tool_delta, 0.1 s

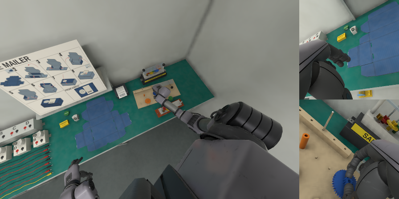R 58 892 418, 0 100 -1, -43 1 90, 2, tips 15 33 108, 22 55 110, 5 45 63, -12 42 56, -28 40 51. L -397 723 -166, 0 100 0, 74 0 -67, 96, tips 15 12 123, 26 -105 124, 5 -106 125, -16 -106 122, -40 -102 103. Base. Camera 1729, 0 93 36, 100 0 0

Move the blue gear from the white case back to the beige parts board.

R500501519499500500498t501506498i499493496m500500500r500500500l500500500 L500500500500500500500
